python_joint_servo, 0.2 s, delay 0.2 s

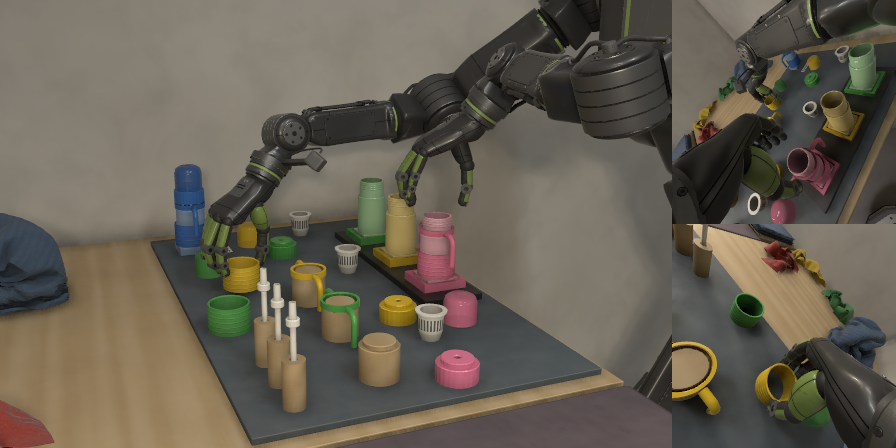R joints 48 23 -33 49 48 -52 -17, 659 -265 55, 0 -1 -100, 94 34 0, 52, tips 15 13 124, 21 81 125, 4 80 125, -12 74 122, -28 88 109. L joints 72 3 -94 106 -145 80 -102, 373 -146 165, -1 -2 -100, -87 50 0, 64, tips 15 -8 125, 21 -86 126, 4 -86 126, -12 -86 122, -27 -86 110. Torso joints 457. Base. Camera 939 912 470, -34 -90 -28, -94 35 -1
right.servo_j([0.835, 0.404, -0.571, 0.860, 0.836, -0.901, -0.295])
right.gripper.move(0.052)
right.move_thumb(0.015, 0.013, 0.124)
right.move_index(0.021, 0.081, 0.125)
right.move_middle(0.004, 0.080, 0.125)
right.move_ring(-0.012, 0.074, 0.122)
right.move_little(-0.028, 0.088, 0.109)
left.servo_j([1.259, 0.045, -1.645, 1.854, -2.525, 1.395, -1.784])
left.gripper.move(0.064)
left.move_thumb(0.015, -0.008, 0.125)
left.move_index(0.021, -0.086, 0.126)
left.move_middle(0.004, -0.086, 0.126)
left.move_ring(-0.012, -0.086, 0.122)
left.move_little(-0.027, -0.086, 0.110)
torso.move(0.457)
base.move(0.000, 0.000, 0.000)

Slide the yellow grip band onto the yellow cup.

right.servo_j([0.689, 0.586, -0.532, 1.327, 0.837, -1.089, -0.116])
right.gripper.move(0.037)
right.move_thumb(0.016, 0.035, 0.121)
right.move_index(0.021, 0.068, 0.124)
right.move_middle(0.004, 0.070, 0.124)
right.move_ring(-0.012, 0.075, 0.122)
right.move_little(-0.028, 0.086, 0.109)
left.servo_j([1.250, 0.273, -1.659, 1.907, -2.521, 1.217, -1.942])
left.gripper.move(0.058)
left.move_thumb(0.015, -0.009, 0.125)
left.move_index(0.021, -0.083, 0.126)
left.move_middle(0.004, -0.084, 0.125)
left.move_ring(-0.012, -0.085, 0.122)
left.move_little(-0.027, -0.086, 0.109)
